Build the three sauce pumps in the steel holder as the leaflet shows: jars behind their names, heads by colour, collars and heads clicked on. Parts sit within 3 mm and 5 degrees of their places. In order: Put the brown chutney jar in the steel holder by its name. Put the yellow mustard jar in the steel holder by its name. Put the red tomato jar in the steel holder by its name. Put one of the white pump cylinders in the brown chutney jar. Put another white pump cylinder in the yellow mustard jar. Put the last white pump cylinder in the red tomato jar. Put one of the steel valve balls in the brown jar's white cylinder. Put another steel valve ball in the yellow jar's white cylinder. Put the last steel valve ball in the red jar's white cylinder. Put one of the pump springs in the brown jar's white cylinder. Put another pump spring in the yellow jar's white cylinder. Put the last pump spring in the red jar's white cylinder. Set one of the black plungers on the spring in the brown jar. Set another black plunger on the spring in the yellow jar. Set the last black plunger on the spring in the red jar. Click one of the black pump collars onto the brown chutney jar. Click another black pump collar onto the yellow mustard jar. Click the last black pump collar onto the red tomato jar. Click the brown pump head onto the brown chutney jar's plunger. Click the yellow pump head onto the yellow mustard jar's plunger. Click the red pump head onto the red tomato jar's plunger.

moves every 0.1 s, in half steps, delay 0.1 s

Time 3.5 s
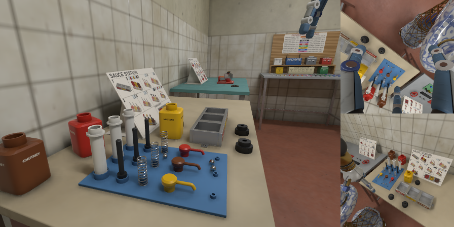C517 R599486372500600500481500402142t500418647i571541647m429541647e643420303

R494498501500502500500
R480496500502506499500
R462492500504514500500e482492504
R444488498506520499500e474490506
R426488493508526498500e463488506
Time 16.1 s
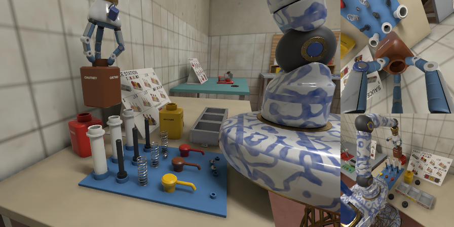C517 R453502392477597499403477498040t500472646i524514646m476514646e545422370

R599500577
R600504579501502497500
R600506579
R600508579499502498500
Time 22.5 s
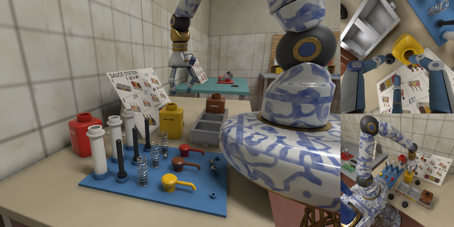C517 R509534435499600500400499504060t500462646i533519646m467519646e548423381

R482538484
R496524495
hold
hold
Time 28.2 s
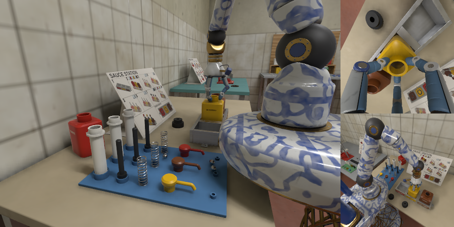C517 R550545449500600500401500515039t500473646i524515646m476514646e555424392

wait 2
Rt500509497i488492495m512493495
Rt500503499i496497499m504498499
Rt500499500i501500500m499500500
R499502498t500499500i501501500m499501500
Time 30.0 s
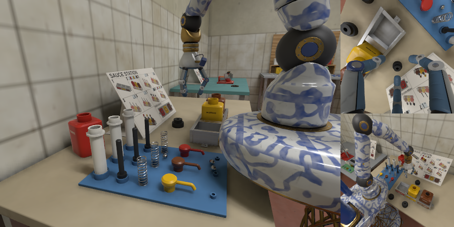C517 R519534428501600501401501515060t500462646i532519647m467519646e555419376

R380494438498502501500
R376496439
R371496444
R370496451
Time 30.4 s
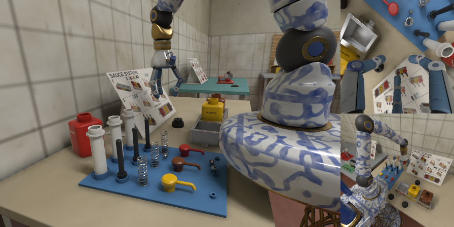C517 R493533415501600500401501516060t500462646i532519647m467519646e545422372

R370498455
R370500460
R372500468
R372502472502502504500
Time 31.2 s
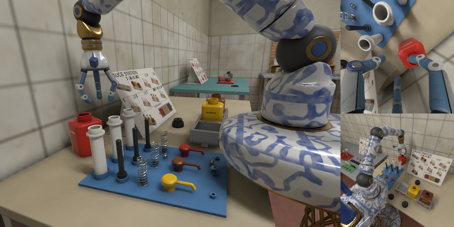C517 R440534400501600500401501517060t500462646i532519647m467519646e514446370

R437534494
R471536499
R492524502
hold
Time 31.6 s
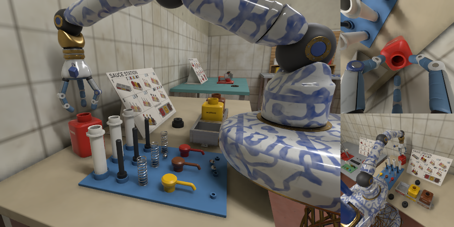C517 R429540399501600500401501517060t500462646i532519647m467519646e504461373

hold
hold
hold
hold
R498514505
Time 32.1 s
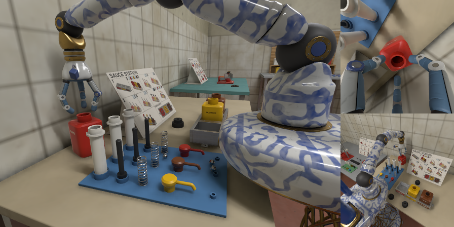C517 R429541399500600500401500517060t500462646i532519647m467519646e504461373

R496528506
R497536504
R501532502
R501518502
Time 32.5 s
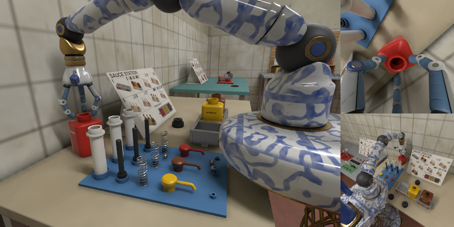C517 R428546400500600500401500517060t500462646i532519647m467519646e503464373

R500506500
hold
hold
Rt500502500i498499500m502499500
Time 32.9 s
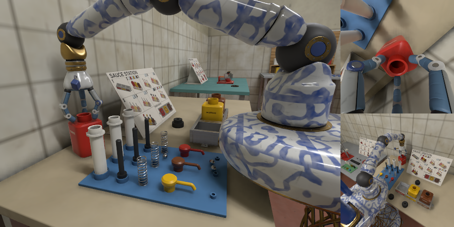C517 R428548400500600500401500517060t500462646i532519647m467519646e503465373

Rt500504500i496498500m504498500
Rt500504500
Rt500504500i496498500m504498500
Rt500504500i496497500m504498500
Rt500504500i496497500m504497500
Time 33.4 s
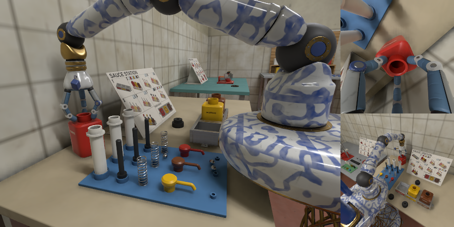C517 R428548400500600500401500517050t500467646i528516646m471517646e503465373

Rt500504500i496497500m504497500
Rt500504500i499500500m504498500
Rt500499500i501500500m504498500
Rt500502499i496497498m503498499
Rt500507498i488493496m508495497
Rt500513496i482490493m514492494
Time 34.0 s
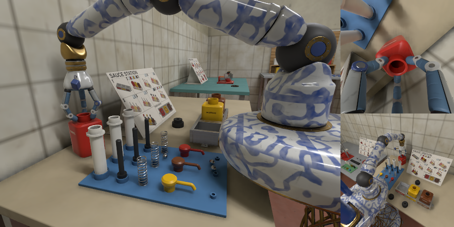C517 R428548400500600500401500517043t500470646i526515646m476514647e503465373

Rt500514495i482490493m515491493
R501496502i484490493
R500490500m516492493
R500474500i485489493
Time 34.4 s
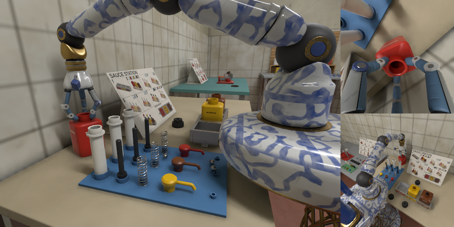C517 R428548400500600500401500517040t500471646i524515646m476513646e503465373

R503454501e507486492
R507428501
R512408501500498500500
R521398503
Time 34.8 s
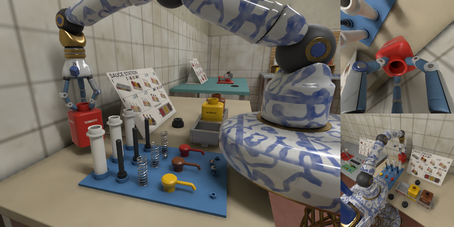C517 R429537400500600500401500516040t500471646i524514646m476513646e504461372

R534400506499498498500
R549404510499496498500
R561410513500494500500
R578420516500492500500
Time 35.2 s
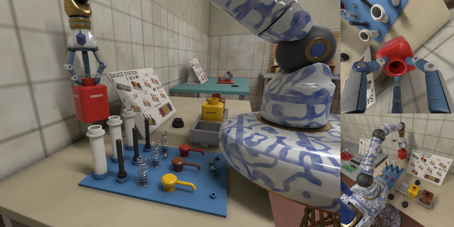C517 R437516402500600500401500514040t500471646i524514646m476513646e512449372

R593432518501490497500
R605448521501490497500
R613462524499490498500
R620476525499488498500
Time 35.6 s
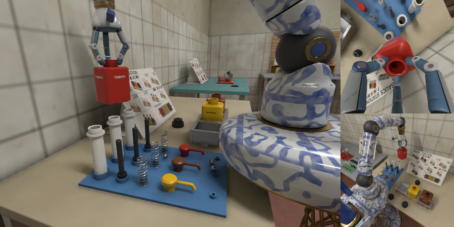C517 R456503405499600500400499507040t500471646i524514646m476513646e528432370

R623488526498488496500
R625500525500488496500
R626508527501488497500i485488493m516493493
R625512525499488498500
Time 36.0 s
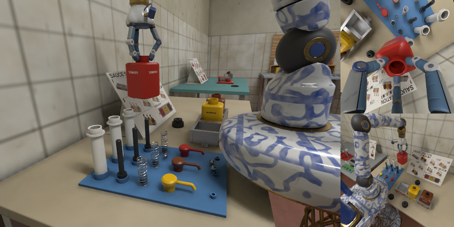C517 R482501410499600500400499498040t500471646i524514646m476513646e548421369

R625516525499488498500
R622522524500488496500
R619526523500488496500
R613532524499490498500
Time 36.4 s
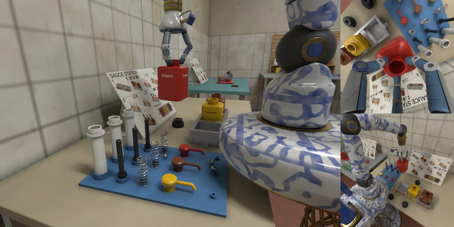C517 R508505415499600500401499490040t500471646i525513646m477514646e567416367

R609540524499490498500
R601550521501490497500
R591560519501490497500
R570572513
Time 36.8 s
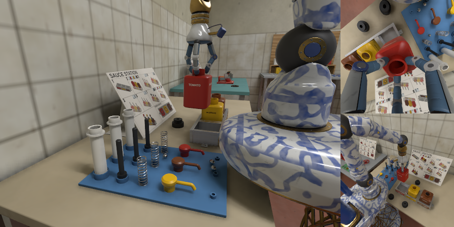C517 R530514420499600500402499482040t500471646i525513646m477514646e578415365

R548576508499496498500i484489493m514492494
R524564504
R510548502
R503526501502500499500
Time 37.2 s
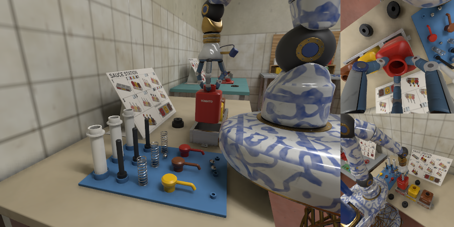C517 R539529421500600499402500480040t500471646i525513646m477513646e575415368

hold
hold
hold
hold
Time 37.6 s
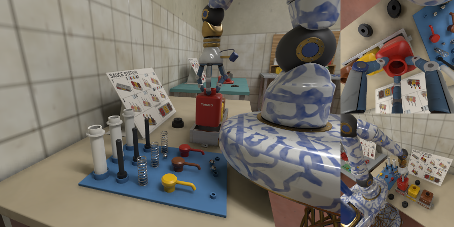C517 R539531421500600500402500480040t500471646i525513646m477513646e572415369

hold
R500508500500496500500
R499518498497494499500
R497522499
R498522501
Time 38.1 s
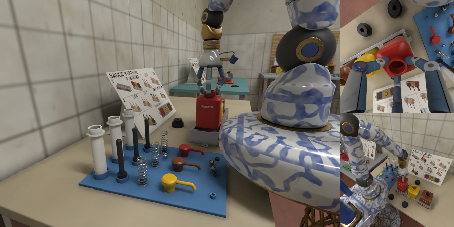C517 R539533421501600499403500477040t500471646i525513646m477513646e570415370

R500526500
R500532500
R500542500
R500548500
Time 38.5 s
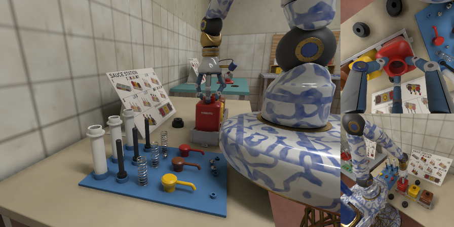C517 R539540421501600499403501477040t500471646i525513646m477513646e565417373

R500540500e459512517
R500526500e472508511
R502512499
hold
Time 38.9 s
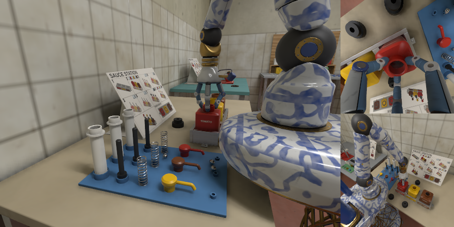C517 R539547421501600499403501477040t500471646i525513646m477513645e557419376

hold
Rt500509497i488492495m510493496
R499504498t500503499i496497499m504498499
Rt500499500i501500500m500501500
Rt500499500i501501500m499501500
Rt500499500i501501500m498501500
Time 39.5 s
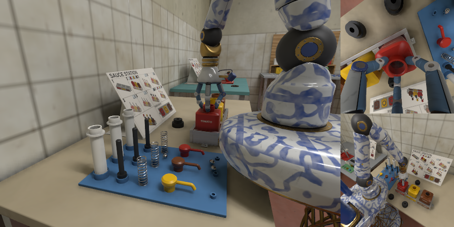C517 R539547421501600499403500477043t500470646i526514646m476514646e557419376

R500496500t500498500i502501500m498501500
R500478500t500494500i506504500m494503500
R495458498t500493500i506504500m493503500
R466446489t500495500
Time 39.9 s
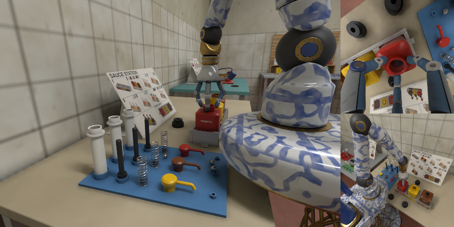C517 R539545421501600499403500477051t500465646i530516647m472516646e558418376

R432444479m497502501
R403454469
R387466463500502500500
R377476461
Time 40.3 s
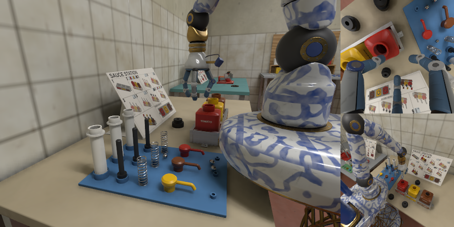C517 R523534416501600499403501477059t500462646i533519647m468519647e563417370

R370482460501502502500
R368486459
R368490456499502503500
R371494457499502503500
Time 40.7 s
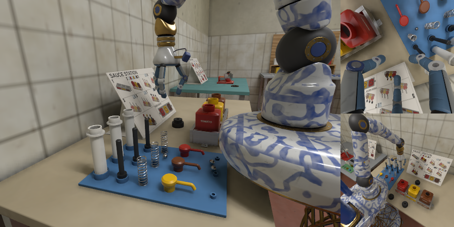C517 R496530408501600500402501479060t500462646i533519647m468519647e551420368

R375500460501502502500e423536483
R388510465e425540482
R406522469
R442534481
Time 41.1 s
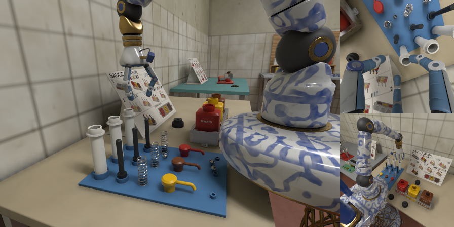C517 R472531400502600500402502480060t500462646i533519647m468519647e535427365

R474538492
R493526499m499500500
R498510501499502503500
hold
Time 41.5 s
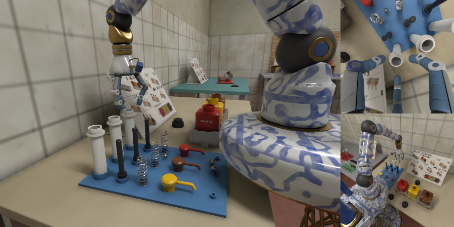C517 R466537398501600500402501480060t500462646i533519647m467519647e528432365

R500498500501500502500
R500500500
hold
hold
hold
